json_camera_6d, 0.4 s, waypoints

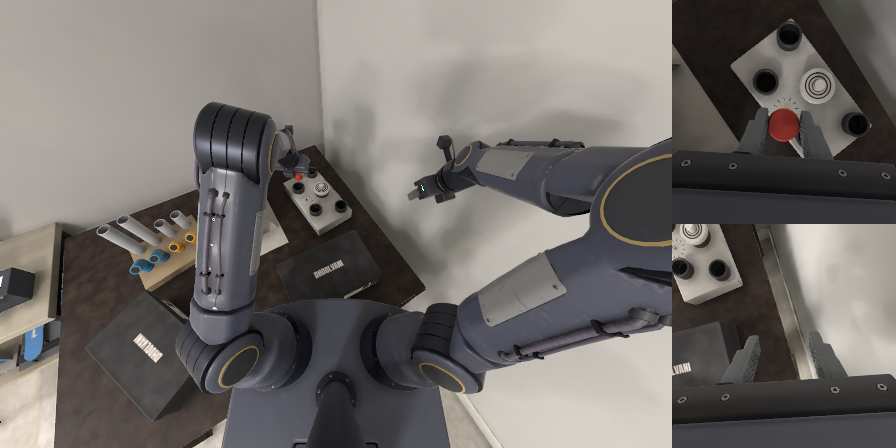R 247 -88 649, -13 12 98, 95 -26 16, 53. L -139 -186 820, 6 12 99, 99 12 -7, 33. Base. Head 0 59. Camera 847, 0 -52 -86
{"right": {"position": [0.247, -0.088, 0.649], "rotation": [-0.273, -0.959, 0.081, 0.954, -0.258, 0.155], "gripper": 0.053}, "left": {"position": [-0.139, -0.186, 0.820], "rotation": [0.124, -0.986, 0.112, 0.991, 0.117, -0.072], "gripper": 0.033}, "base": [0.000, 0.000, 0.000], "head": [0.001, 1.027]}

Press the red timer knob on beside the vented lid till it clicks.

{"right": {"position": [0.247, -0.088, 0.649], "rotation": [-0.273, -0.959, 0.081, 0.954, -0.259, 0.154], "gripper": 0.053}, "left": {"position": [-0.127, -0.142, 0.908], "rotation": [0.117, -0.988, 0.105, 0.992, 0.110, -0.066], "gripper": 0.000}, "base": [0.000, 0.000, 0.000], "head": [0.001, 1.027]}
